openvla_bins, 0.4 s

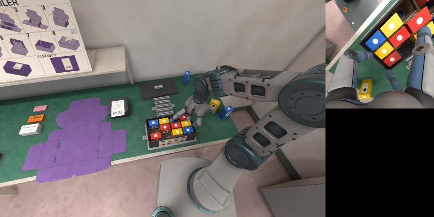R 157 47 706, -1 55 84, -23 -82 53, 57, tips 0 -38 157, 118 0 143, 0 38 157, -118 0 143. Base. Head 6 56. Camera 742, 0 -56 -83

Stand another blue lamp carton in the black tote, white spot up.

210 105 145 126 122 118 91 128 128 128 130 128 126 128 128 128 127 128 127 128 128 128 128 128
